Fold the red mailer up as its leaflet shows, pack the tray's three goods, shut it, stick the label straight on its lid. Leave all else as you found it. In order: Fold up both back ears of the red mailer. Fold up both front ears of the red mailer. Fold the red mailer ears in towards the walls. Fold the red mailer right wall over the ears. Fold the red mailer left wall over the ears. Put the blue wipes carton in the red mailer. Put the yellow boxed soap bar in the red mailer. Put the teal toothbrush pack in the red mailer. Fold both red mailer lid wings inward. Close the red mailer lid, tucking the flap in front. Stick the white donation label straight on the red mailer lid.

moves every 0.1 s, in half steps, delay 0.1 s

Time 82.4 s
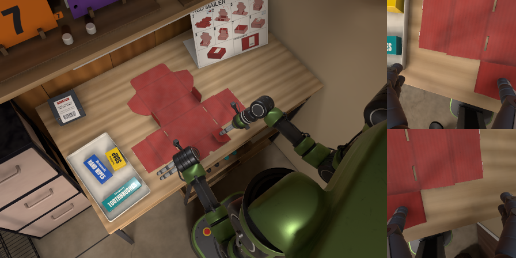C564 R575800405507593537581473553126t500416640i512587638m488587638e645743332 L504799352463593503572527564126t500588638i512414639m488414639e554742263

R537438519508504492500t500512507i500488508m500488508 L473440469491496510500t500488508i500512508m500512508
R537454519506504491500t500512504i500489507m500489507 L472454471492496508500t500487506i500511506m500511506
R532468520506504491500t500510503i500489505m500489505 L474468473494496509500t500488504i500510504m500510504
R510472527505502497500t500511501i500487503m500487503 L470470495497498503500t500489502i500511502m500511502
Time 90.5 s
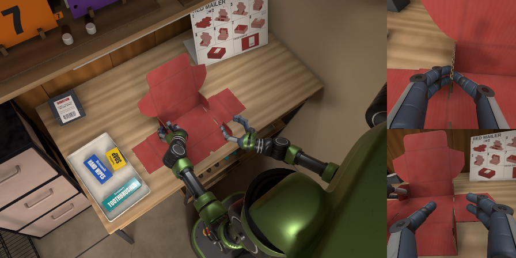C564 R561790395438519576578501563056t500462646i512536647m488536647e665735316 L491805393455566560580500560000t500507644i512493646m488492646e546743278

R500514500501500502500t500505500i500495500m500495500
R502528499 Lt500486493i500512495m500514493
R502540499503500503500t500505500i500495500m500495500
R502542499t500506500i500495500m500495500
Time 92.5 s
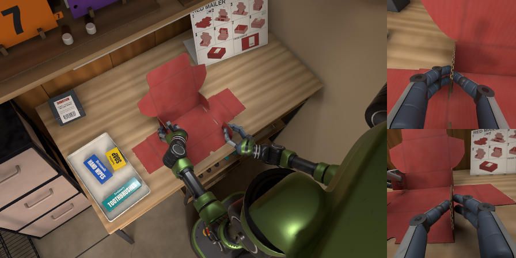C564 R562805395437516576577501564001t500493646i512511647m488511647e659738321 L491805393455566560580500560000t500507644i512493646m488492646e546743278

R486482517465500473500t500507497i500495498m500495498
R483478521460502468500t500518490i500488494m500487494
R482480524459502465500t500526483i500481490m500479488
R481484528457504465500t500527482i500480490m500475487
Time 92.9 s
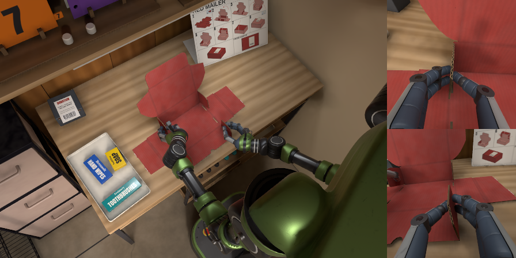C564 R560802398441540570577501564000t500495645i512508646m488512648e660738318 L491805393455566560580500560000t500507644i512492646m488493646e546743278

R478488530454502462500m500475486
R476494533447502456500t500525484
R473500537441504453500m500474486
R472506541438504450500m500473486
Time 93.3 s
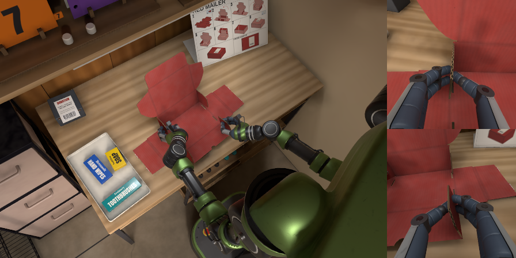C564 R556801402454569556578501563000t500496645i512507646m488513647e652741325 L491805393455566560580500560000t500507644i512492646m488493646e546743278

R470512540438504448500
R473524537438502450500
R474536533439500453500
R479546528441500455500t500525484i500480490m500476489
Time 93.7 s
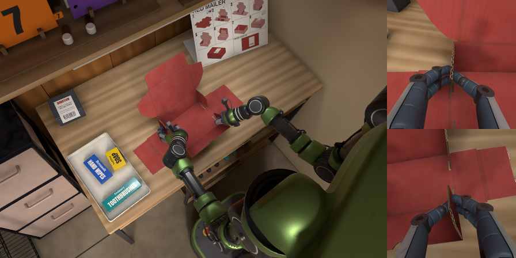C564 R552802409478593529579500561000t500496644i512507646m488512647e634743343 L491805393455566560580500560000t500507644i512492646m488493646e546743278

R485554521444500458500
R490558514449500463500
R497554503460500470500
R498530501475500484500i500477488m500478490 Lt500487494m500515493
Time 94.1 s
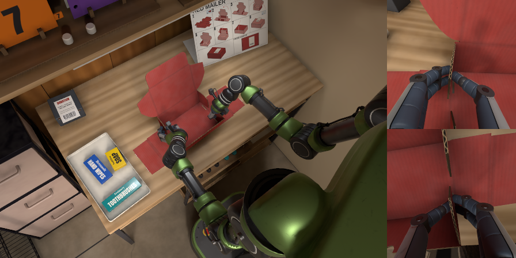C564 R548808413501600499580499561000t500497644i512509646m488511646e618739362 L491805393455566560580500560000t500507644i512493646m488492646e546743278

Ri500478490
R502528499494498499500
hold
hold
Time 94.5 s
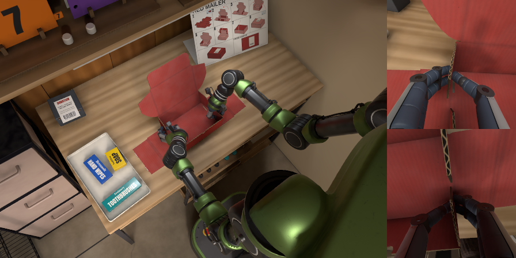C564 R548808413506600493580499561000t500497643i512509646m488511646e615738365 L492805392455566560580500560000t500507644i512493646m488492646e546743278

L510520494501500502500
L517530490507498504500
L524540485511498507500
L525544483513496507500
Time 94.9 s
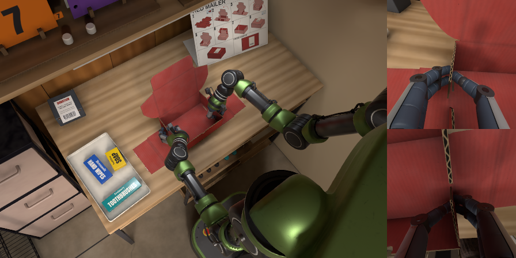C564 R548808413506600493579499561000t500497643i512509646m488511646e615738365 L493807391453562563579499561000t500507644i512493646m488492646e547743276

L517536490
Lt500485492m500513494
hold
hold
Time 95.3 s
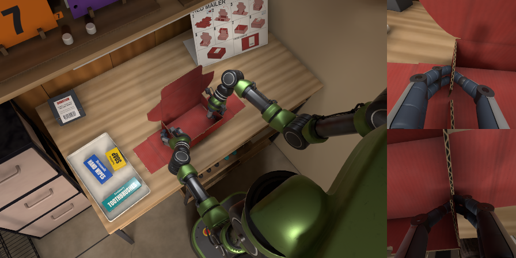C564 R548808413506600493579499561000t500497643i512509646m488511646e615738365 L494808390452561563579498562000t500507644i512493646m488492647e547743276

hold
hold
hold
R499528496t500513493i500488495m500488495
R496528493t500501500i500499500m500499500
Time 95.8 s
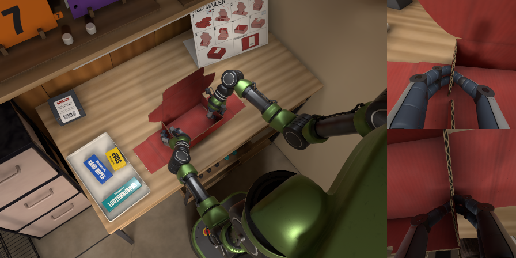C564 R548808413506600493579499561000t500497643i512509646m488511646e615738365 L494808390452562562579499562000t500507644i512493646m488492647e547743276

R494530492t500498500i500501500m500501500
R494518492t500497500i500502500m500502500
R493482496499498504500t500496500i500502500m500502500
R496448501502498507500t500489501i500507500m500507500
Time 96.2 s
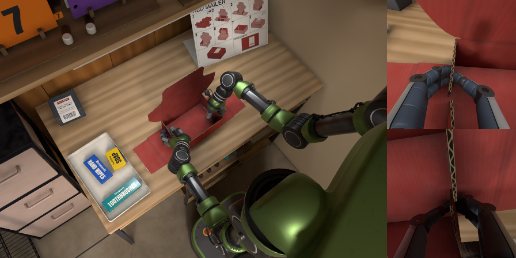C564 R548810412506600492579500561003t500494643i512513647m488515647e615738365 L494808391452562562579500561000t500506644i512492646m488492647e548743275

R496428507504498509500t500480502i500515500m500516499
R499420512506498510500t500473502i500522500m500523499
R502420517508498510500t500471501i500527500m500526500
R507424520508500510500t500471500i500528500m500527500
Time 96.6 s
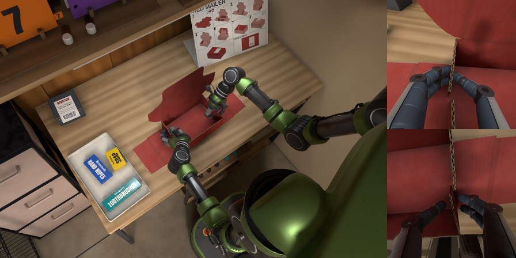C564 R547797414501600496579502562049t500468646i512532647m488536647e617739363 L494808391452562562579500561000t500506644i512493646m488492647e548743275

R522444530513500513500t500471500i500529500m500527500
R535464541517500514500t500473500i500527500m500523500
R549484551523498516500t500479499i500519499m500520499
R556494557525498516500t500487499i500512499m500511499
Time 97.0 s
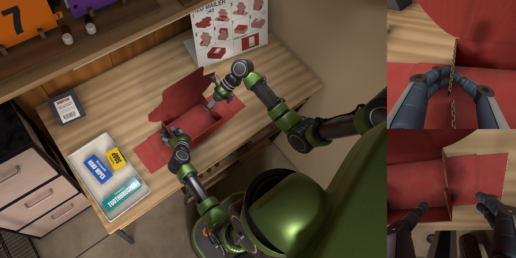C564 R551789420493600504578503562107t500438646i512562648m488563647e622740360 L494808390452562562579500561000t500506644i512493646m488492647e548743275

R558500559525500516500
R558502559525500516500m500501500
R558506557525500516500
R559510555523500514500
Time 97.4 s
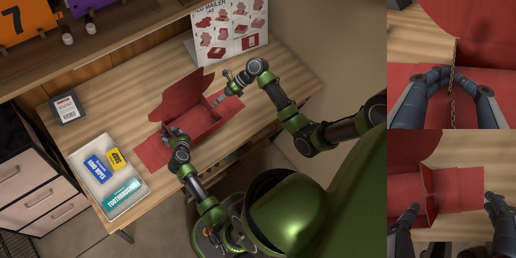C564 R561789430483597518578502563124t500429645i512570647m488570647e628742357 L494808391452562562579500561000t500506644i512493646m488492647e548743275

R559514553520500511500
R557514553519500509500
R554516548515502506500
R551520543512502503500
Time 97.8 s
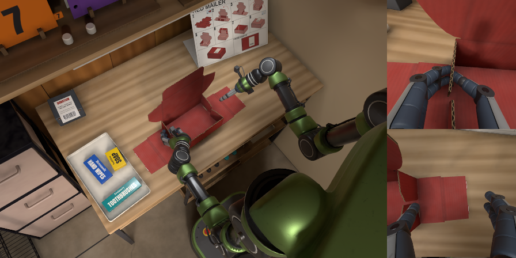C564 R570791439476593529578500563124t500429645i512570647m488570647e631742355 L494808391452562562579500561000t500506644i512493646m488492647e547743275

R550524541510502500500
R550524539508502500500
R550526539508502500500
R550524539508502500500
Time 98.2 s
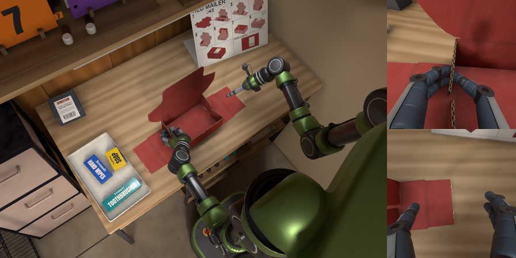C564 R580795448476590536578497562124t500429645i512570647m488570647e632742356 L494808391452562562579500561000t500506644i512493646m488492647e547743275

R550526539506502499500
R548526538506504499500
R543530535506504499500
R538536530506502499500
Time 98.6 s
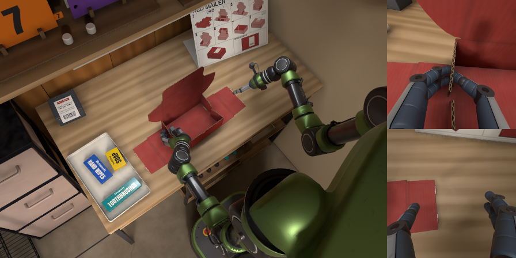C564 R589800454476589539579495561124t500429645i512570647m488570647e633742359 L494808391452562562579500561000t500506644i512492646m488492647e547743275

R531544524504502499500
R526550519504502499500
R516550512
R505548503
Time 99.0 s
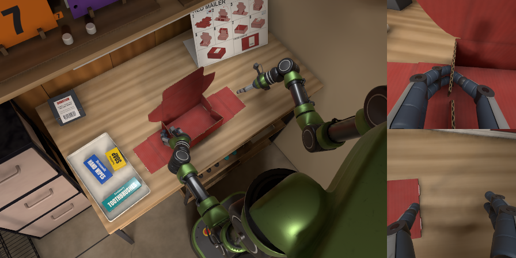C564 R594808458477588542580493560124t500429645i512570647m488570647e633741362 L494808391452562562579500561000t500506644i512492646m488492647e547743275

R493532494500500498500
R486518488
R483504486
R481504483498500500500
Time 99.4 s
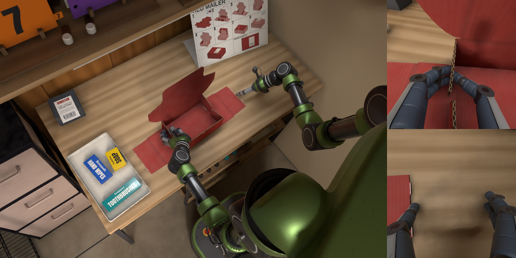C564 R593811457477588542580493560124t500429645i512570647m488570647e633741362 L494808391452562562579500561000t500506644i512492646m488492647e547743275

R484500488497496503500t500499500
R487496495492494506500
R488486499488490514500t500493498
R487476501483486519500t500491497
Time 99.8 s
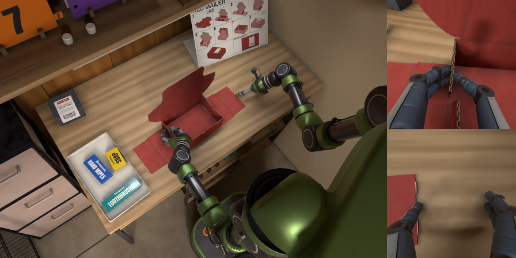C564 R591811456474588539579496561117t500436648i512570647m488570647e633741363 L494808391452562562579500562000t500506644i512492646m488492647e548743275

R482472498482484522500t500489497
R475472492480482524500t500487496
R465476483480484522500t500485495
R457478475479486518500t500483494
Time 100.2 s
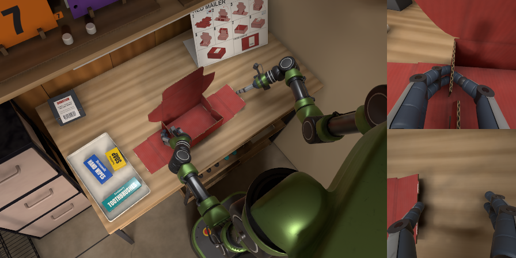C564 R589806456459587528573512568116t500438648i512570647m488570647e633738371 L495808391452562562579500562000t500506644i512492646m488492647e548743275

R448484467480488514500t500481493
R445486464482490508500t500486494
R445482462485494503500
R448482461488496499500t500498499
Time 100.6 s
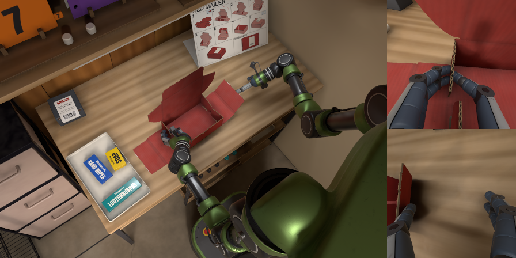C564 R580803451451586515567526570126t500421642i512570647m488570647e631738373 L495809390452562562579499562000t500506644i512492646m488492647e548743275

R462486468492498498500t500501500
Rt500502501
Rt500503501
Rt500503501
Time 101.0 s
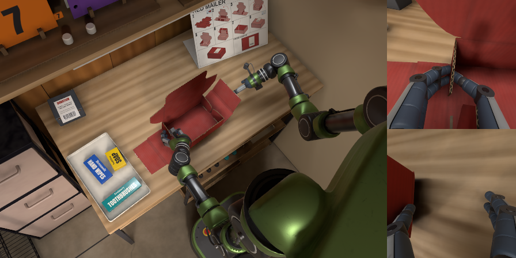C564 R575801446452587510566528570126t500423643i512570647m488570647e630738371 L495809390452560564579498561000t500506644i512492646m488491647e548743275

Rt500504501
Rt500504502
hold
Rt500502501
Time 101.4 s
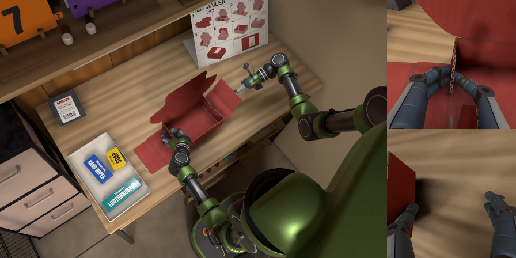C564 R575801446452587510566528570125t500428645i512570647m488570647e630738371 L495809390452560564579498561000t500506644i512492646m488491647e548743275

hold
R502500499
hold
hold
R500500500
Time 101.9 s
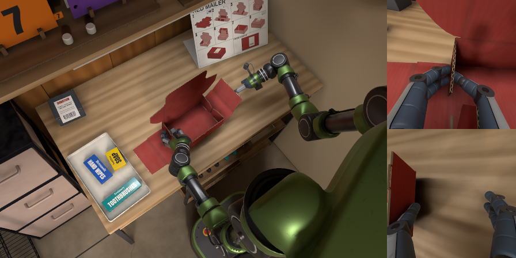C564 R575801446452587510566528570124t500429646i512570647m488570647e630738371 L495809390452559565579498561000t500506644i512492646m488491647e548743275

Rt500499500
hold
L507516498500498502500
L504514499496498499500
L504512499495498497500
hold
L504512499496498499500
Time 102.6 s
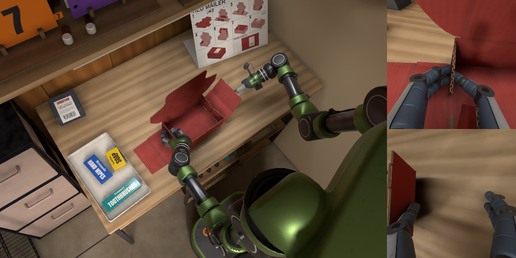C564 R575801446452587510566528570124t500429646i512570647m488570647e630738371 L495809390453561564579498561000t500506644i512492646m488491647e548743275

R500498498
Rt500500499
hold
R499498498t500503500i500496500m500496500 Lt500483491i500516493m500516492
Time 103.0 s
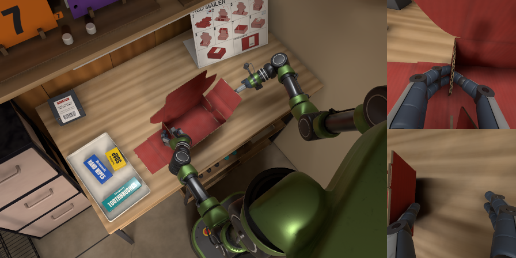C564 R575801446452587510566528570124t500429645i512570647m488570647e630738371 L495809390452561563579499561000t500506644i512492646m488491647e548743275

R489490493500500498500t500505500i500495500m500495500 Lt500477486i500520490m500521489
R478480489501500496500t500506500i500495500 Li500521490m500522489
R468470478499500494500t500505500i500496500m500496500 Lt500476486
R464464471498502491500t500505500i500496500m500496500 Lt500477486i500521489
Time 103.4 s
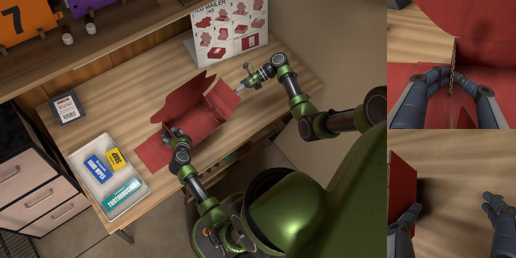C564 R573799445453588510566527570113t500435646i512565647m488565647e630739369 L495809390452561563579499561000t500506643i512492646m488492646e548743275

R459462463t500505500i500496500m500496500
R456462461496500493500t500505500i500496500m500496500
R453466458496500493500t500504500i500496500m500496500
R449466455494500490500t500504500i500496500m500496500
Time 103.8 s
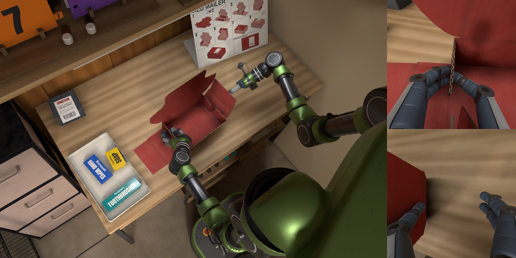C564 R566793440457590509568526569100t500443646i512560647m488561647e628740365 L495809390452561563579499561000t500506643i512492646m488492646e548743275

R446472452496502491500t500503500i500496500m500496500
R441476447497502489500t500503499i500495500m500496500
R437484444497502487500i500495500m500496500 L506514499
R437490444497502487500t500503499i500495500m500496500
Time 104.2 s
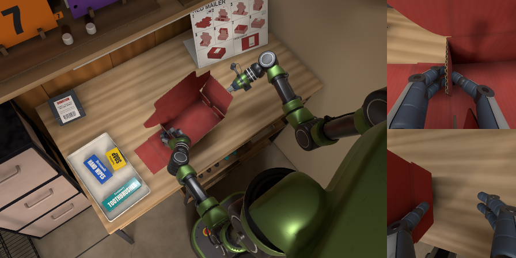C564 R557788432462592506570525568089t500449646i512555647m488556647e626740362 L494809390454562564580497560000t500505643i512490646m488494646e548743275

R439502444498502489500t500504500i500495500m500496500
R441514445502502492500t500505500i500495500m500495500 L508512502495494503500
R443534445t500505500i500495500m500495500
R448550452503500497500t500503501i500495500m500495500
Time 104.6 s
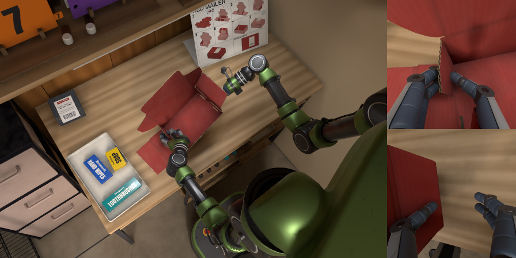C564 R549787425466594505571523566058t500475643i512550647m488551647e625741360 L495809390455561566581496559000t500504643i512487647m488494646e548743275

R453572454t500500502i500495500m500495500
R496500499500500500500t500496503i500490500m500490500 L496502499500500500500
Rt500472503i500490500m500488500
R493500502503502497500t500465503
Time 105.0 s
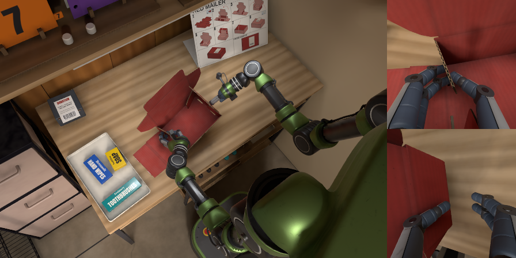C564 R546790422461592501569529566041t500484644i512542647m488543647e625741360 L494808389458559569583494556000t500505643i512485647m488494646e548743275

Rt500468500
Rt500469500 L508502500
Rt500467500
Rt500466500
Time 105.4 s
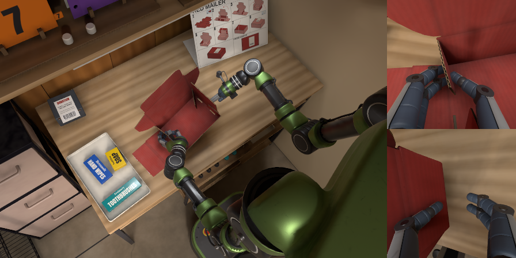C564 R545790423462592502570528565046t500474643i512537647m488536647e624741360 L493808389457558569582494557000t500505643i512485648m488494646e548743275

Rt500465500
Rt500464500
Rt500463500
Rt500463499
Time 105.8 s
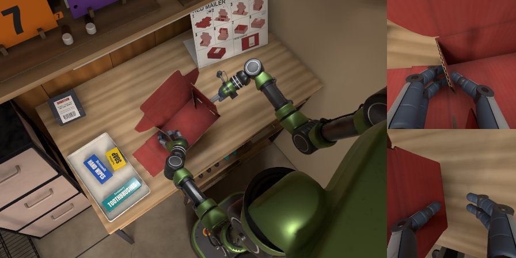C564 R546790424462592502571527565049t500470643i512537647m488536647e624741360 L493808389457558569582494556000t500505643i512484648m488494646e548743275

Rt500462499
Rt500462499
Rt500462499
hold
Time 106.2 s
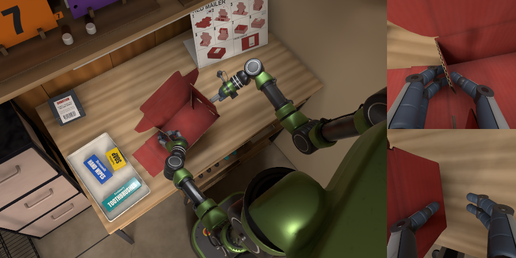C564 R546790424462592503571527565051t500468644i512537647m488536647e624741360 L493808389457558569583494556000t500505643i512484648m488494646e548743275

Rt500463498
hold
hold
hold
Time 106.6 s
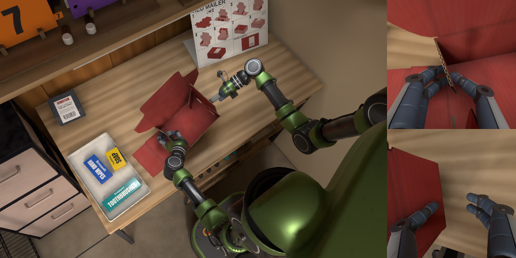C564 R546790424462592502571527565053t500467644i512537647m488536647e625741360 L493808388457558569583494556000t500505643i512483648m488494646e548743275

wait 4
R501518496502496500500t500461497i500503500m500503500
R515530508502494500500t500455494i500508500m500509500
R521540513i500508500
R520542511502498500500
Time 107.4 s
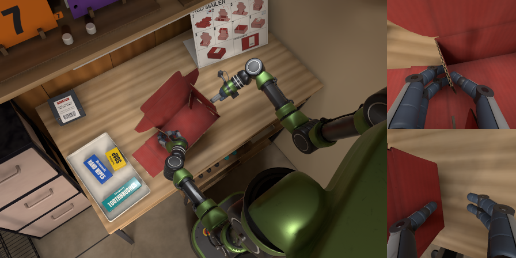C564 R548792426461592502569528567065t500458645i512541647m488541647e625740362 L493808389457558569583494556000t500505643i512484648m488494646e548743275

R520540509
R520540509504500501500t500470494
R525538514505500503500t500474495
R531534518505500503500t500479496
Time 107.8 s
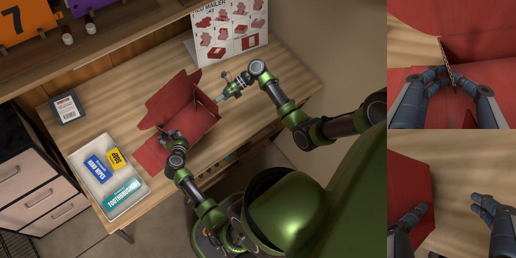C564 R552799429460592503569527567084t500443644i512544647m488545647e625740363 L493808389456559568582495557000t500505643i512485648m488493646e548743275

R538526523507500504500t500485497
R544516531509500504500t500492498
R551504537509500506500t500500499
R558492543508500508500t500507501 Li500523489m500521488
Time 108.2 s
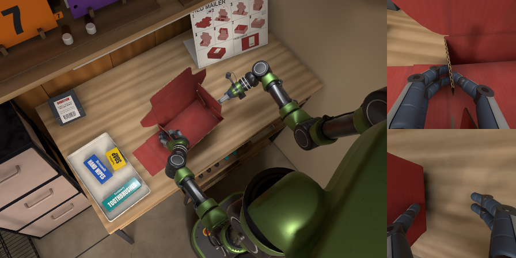C564 R559803433458590507568526569097t500430642i512544647m488545647e627740364 L494808389456560567581495558000t500505643i512489647m488493646e548743274

R561480546510500509500t500511502
R558476543511500507500t500516503
R541482528t500516502
R521490513t500513501
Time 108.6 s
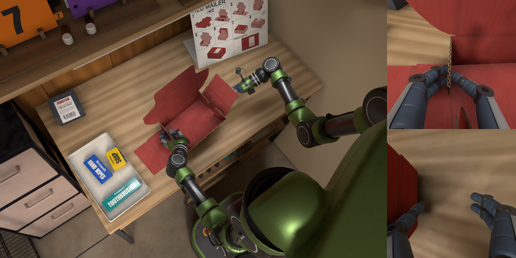C564 R568800441454588511566526570084t500444645i512544647m488545647e630740365 L494808389455560567581496558000t500505643i512490647m488492646e548743275

Lt500477486i500520491m500523488
hold
hold
hold
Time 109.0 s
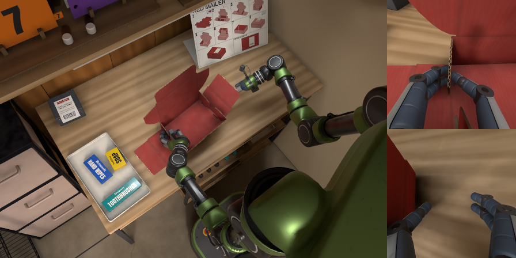C564 R570799442453588512566525570074t500453645i512544647m488545647e630740366 L494808389455560567581496558000t500505643i512490647m488492646e548743274

hold
hold
hold
R501498496
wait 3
R515484530506498499500t500505500i500496500m500496500
R529466558515498499500t500512500i500489500m500488500
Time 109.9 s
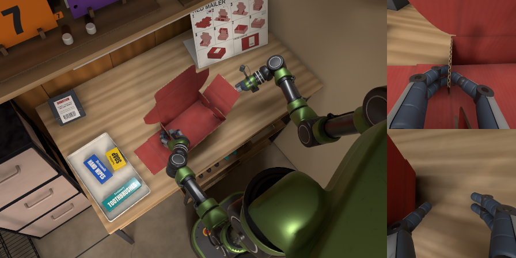C564 R570799442454588512566525570074t500454645i512544647m488545647e630740366 L494808389455560567581496558000t500505643i512490647m488492646e548743274

R534430564520502493500t500507500i500494500m500495500 Lm500524487
R527402541522508487500t500502500i500498500
R504386499519510480500t500501500i500499500m500499500
R481392458516512477500t500512498i500491499m500490499
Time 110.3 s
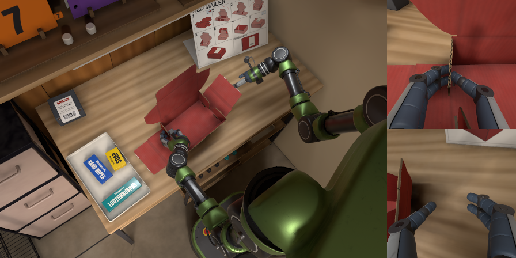C564 R575787452458588523568514571060t500461645i512538647m488538647e630740366 L494808390455560567581496558000t500505643i512490647m488492646e548743274

R456424419505508479500t500503500i500497500m500497500
R438458397496506481500t500506499i500495499m500495499
R427482384490504481500t500498501i500500501m500501500
R425496383490502483500
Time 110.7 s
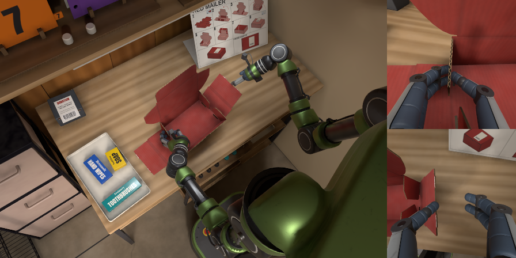C564 R568775439471592527573503568048t500467645i512533646m488533646e629742357 L494808389455560567581496558000t500505643i512491647m488492646e548743275

R426512388489502485500m500500501
R430530397491500487500
R438556415492500492500i500500499m500499500
R448572432m500494500
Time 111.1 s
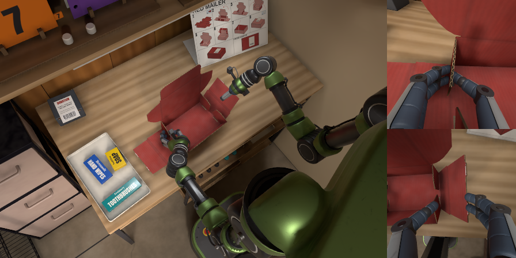C564 R555777419481596523574498567058t500466645i512533647m488550646e629742351 L494808389455560567581496558000t500505643i512490647m488492646e548743275

R464570452m500480500
R478550472493500502500m500466500
Rm500468498
Rm500463497
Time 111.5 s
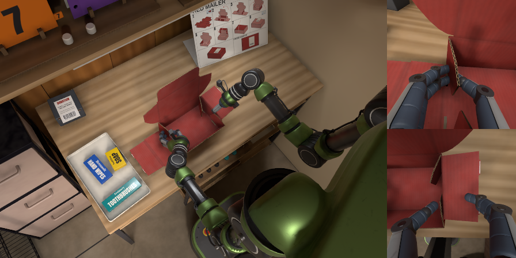C564 R551786414484596521574498567061t500466645i512533646m488555647e629743349 L493808389456560567581496558000t500506644i512489647m488492646e548743275

Rm500459495
Rm500456494
Rm500454492
Rm500453490
